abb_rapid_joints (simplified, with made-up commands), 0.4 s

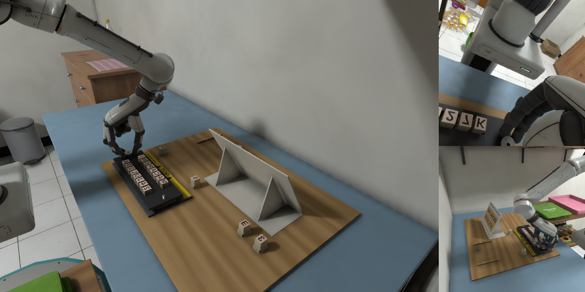R joints 4 27 96 -27 113 157, 487 -7 58, 0 0 -100, -94 35 0, 21, tips 21 44 177, 34 86 179, 9 88 178, -14 61 79, -31 60 72. Torso joints 424. Base. Camera 295 -808 511, 51 71 -49, 82 -58 0
MoveAbsJ [3.5,27.0,96.2,-27.0,113.2,157.2], v10, fine, tool0;
g_MoveTo 21.4;
Set_thumb [20.8,44.0,177.2];
Set_index [33.9,85.6,178.6];
Set_middle [9.2,87.7,177.9];
Set_ring [-14.1,60.9,79.2];
Set_little [-31.2,59.7,71.9];
Set_torso [424.3];
Set_base [0.0,0.0,0.0];

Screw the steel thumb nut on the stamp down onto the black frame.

MoveAbsJ [-7.3,24.5,100.0,-46.7,111.1,129.6], v200, fine, tool0;
g_MoveTo 35.2;
Set_thumb [20.9,37.8,176.7];
Set_index [34.0,93.4,178.2];
Set_middle [9.2,94.2,177.9];
Set_ring [-14.1,58.8,84.9];
Set_little [-30.7,57.5,76.5];
